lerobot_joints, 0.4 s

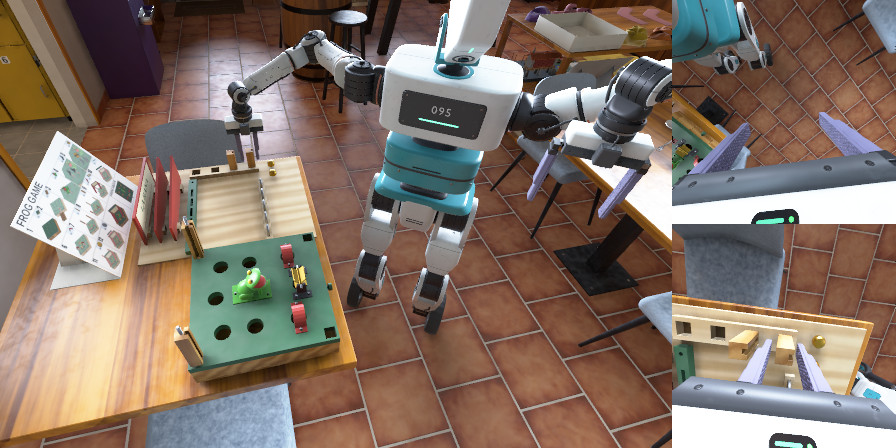R joints 93 137 -112 96 -95 70 107, 42 -662 70, 0 0 -100, -55 84 0, 45. L joints -6 125 35 116 -47 96 -139, 319 304 418, 0 0 -100, 0 100 0, 128. Torso joints 388. Base. Camera 1022 46 939, -65 -23 -73, -36 93 2
{"right_j1.pos": 92.7, "right_j2.pos": 136.5, "right_j3.pos": -112.5, "right_j4.pos": 96.0, "right_j5.pos": -94.5, "right_j6.pos": 69.7, "right_j7.pos": 107.4, "right_grip.pos": 35, "left_j1.pos": -6.2, "left_j2.pos": 124.6, "left_j3.pos": 35.4, "left_j4.pos": 116.3, "left_j5.pos": -47.2, "left_j6.pos": 95.5, "left_j7.pos": -138.5, "left_grip.pos": 100, "t1.pos": 387.6, "forward.pos": 0.0, "left.pos": 0.0, "turn_left.pos": 0.0}

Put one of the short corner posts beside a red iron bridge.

{"right_j1.pos": 92.7, "right_j2.pos": 136.5, "right_j3.pos": -112.4, "right_j4.pos": 96.0, "right_j5.pos": -94.5, "right_j6.pos": 69.8, "right_j7.pos": 107.3, "right_grip.pos": 0, "left_j1.pos": -6.2, "left_j2.pos": 124.6, "left_j3.pos": 35.5, "left_j4.pos": 116.3, "left_j5.pos": -47.1, "left_j6.pos": 95.5, "left_j7.pos": -138.5, "left_grip.pos": 100, "t1.pos": 387.6, "forward.pos": 0.0, "left.pos": 0.0, "turn_left.pos": 0.0}
